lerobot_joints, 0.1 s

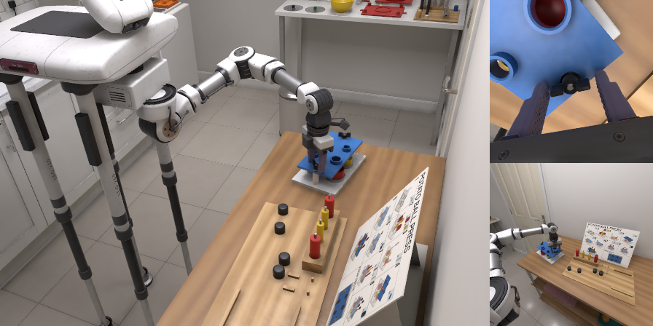R joints -67 104 89 104 76 88 -82, 716 123 96, -1 0 -100, 71 -70 -1, 53. Torso joints 608. Base. Camera 1005 -1050 967, -34 74 -58, 92 38 -6
{"j1.pos": -67.3, "j2.pos": 104.4, "j3.pos": 89.3, "j4.pos": 103.8, "j5.pos": 75.8, "j6.pos": 87.6, "j7.pos": -81.9, "grip.pos": 48, "t1.pos": 607.9, "forward.pos": 0.0, "left.pos": 0.0, "turn_left.pos": 0.0}

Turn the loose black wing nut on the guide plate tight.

{"j1.pos": -67.3, "j2.pos": 104.4, "j3.pos": 89.3, "j4.pos": 103.7, "j5.pos": 75.7, "j6.pos": 87.7, "j7.pos": -81.8, "grip.pos": 27, "t1.pos": 607.9, "forward.pos": -0.1, "left.pos": 0.0, "turn_left.pos": 0.0}
